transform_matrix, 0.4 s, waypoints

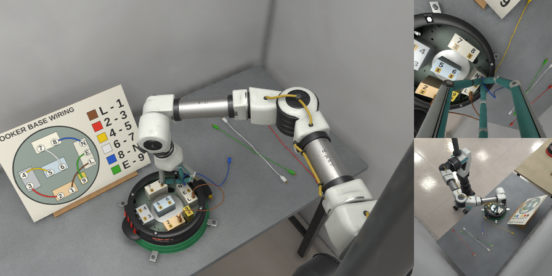R 574 -86 106, 3 -27 -96, 12 -96 27, 2, tips 0 -6 198, 7 3 199, -7 5 199. Base. Camera -43 218 1127, 54 -34 -77, -52 -85 1
matrix: 0.992 0.121 0.034 0.574 0.125 -0.955 -0.267 -0.086 0.000 0.270 -0.963 0.106; gripper: 0.002; thumb: 0.000 -0.006 0.198; index: 0.007 0.003 0.199; middle: -0.007 0.005 0.199
base: 0.000 0.000 0.000

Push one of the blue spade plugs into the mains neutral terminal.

matrix: 0.992 0.121 0.033 0.573 0.125 -0.956 -0.265 -0.086 -0.001 0.267 -0.964 0.105; gripper: 0.020; thumb: 0.000 -0.016 0.199; index: 0.015 0.009 0.200; middle: -0.015 0.009 0.200
